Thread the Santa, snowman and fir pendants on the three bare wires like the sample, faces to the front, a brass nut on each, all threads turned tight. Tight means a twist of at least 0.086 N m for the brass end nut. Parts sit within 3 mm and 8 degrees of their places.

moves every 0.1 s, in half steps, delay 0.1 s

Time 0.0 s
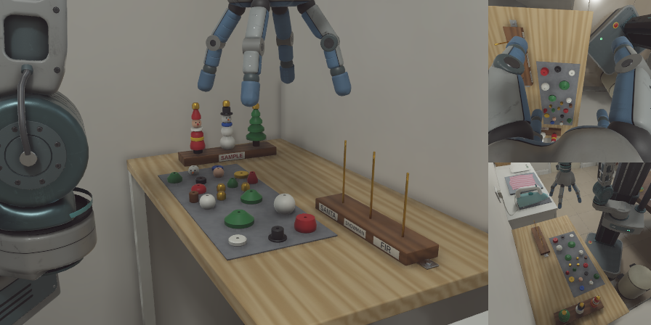C517 R509521414500600500405500532160t500407658i593500658m500593658r407500658e450465380

hold
B502500494
B505500479
B509500462
R501500498 B511499454
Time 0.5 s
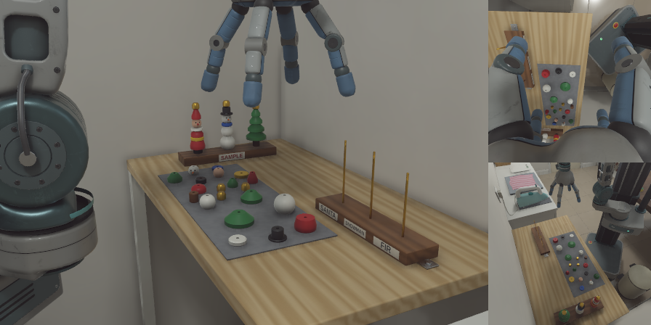C517 R511521411500600500406500535160t500407658i593500658m500593658r407500658e451465380

B511500459
R500500500 B507500475
hold
hold
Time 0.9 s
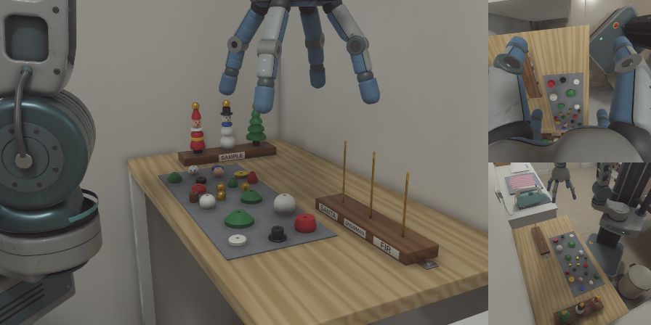C517 R516521403500600500410500545160t500407658i593500658m500593658r407500658e453465378

R498500500
hold
hold
hold
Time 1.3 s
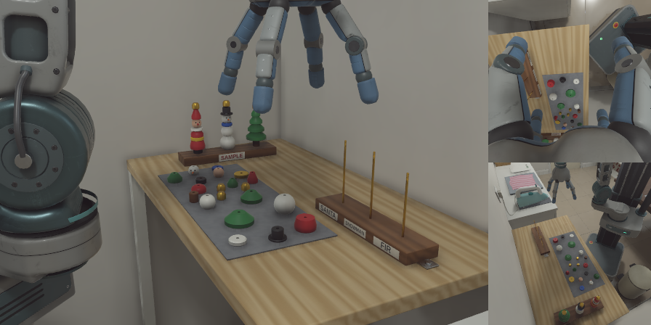C517 R516521403500600500410500544160t500407658i593500658m500593658r407500658e453465378

R505506513500514500500e526506481
R507514529500528500500e543516475
R510522541500546500500e546522487
R511528553500564500500
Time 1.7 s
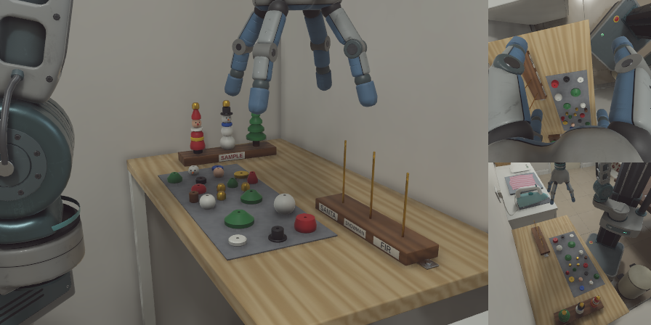C517 R517523407500600500417500556160t500407658i593500658m500593658r407500658e457466375

R512528557502574500500
R511526553502576500500
R510524549502574500500
R512524551502574500500
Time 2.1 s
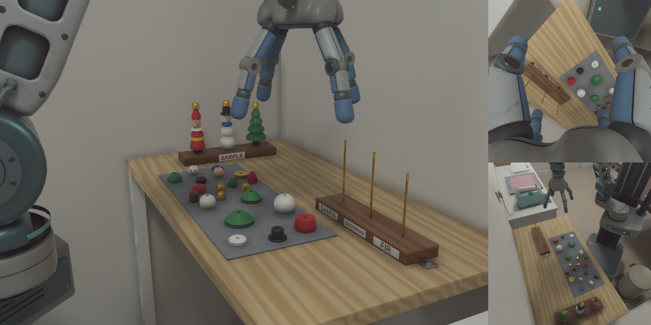C517 R519528418500600500457500590160t500407658i593500658m500593658r407500658e464472377

R512524551502574500500
R512524551500574500500
R512524549500566500500
R511522547500556498500
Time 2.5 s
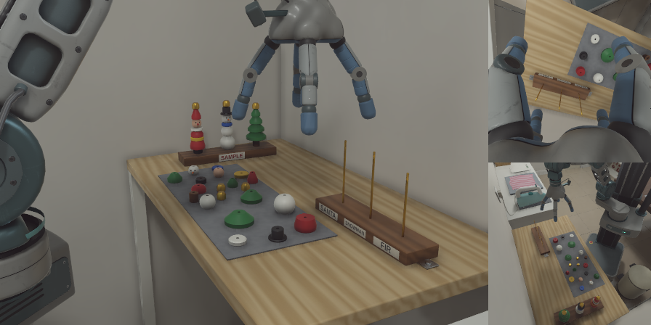C517 R522534429499600500510500599160t500407658i593500658m500593658r407500658e468476383

R509516537500540498500
R504512526502526500500
R503506514502512500500
hold
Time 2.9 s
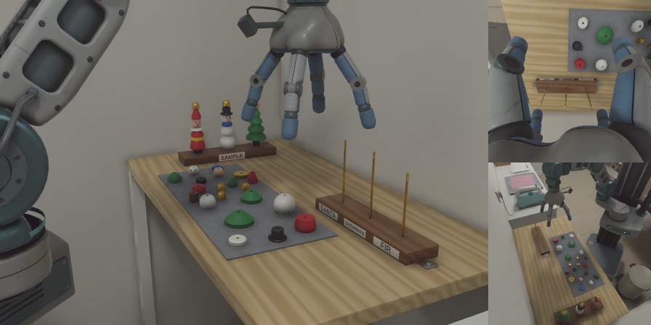C517 R524537436500600500536500593160t500407658i593500658m500593658r407500658e470480389

hold
hold
hold
R498500515t500509500i491500500m500491500r509500500
R493506529t500512500i488500500m500488500r512500500
